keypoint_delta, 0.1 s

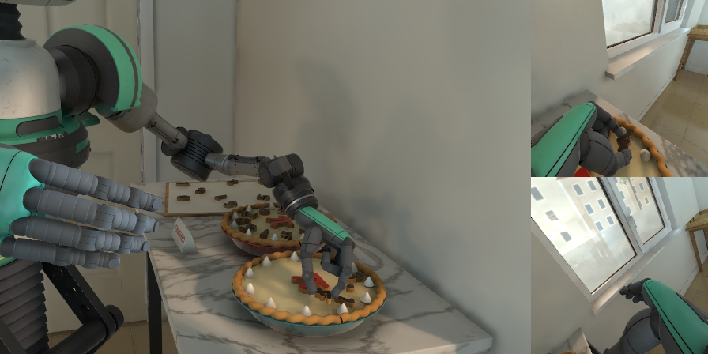R -134 146 446, 63 39 67, 75 -7 -66, 96, tips 15 -12 123, 21 106 124, 4 106 125, -13 107 122, -28 104 102. L 105 400 795, -15 83 -54, -97 -1 25, 11, tips 16 -30 124, 15 -66 125, 7 -44 65, -10 -42 58, -22 -41 52. Base. Camera 473, 1 27 96, 100 -3 0

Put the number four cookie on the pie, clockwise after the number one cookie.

R500500500 L500501500511500498490500503t500495499i501506499m500501502r500500502l500501502 B500500500
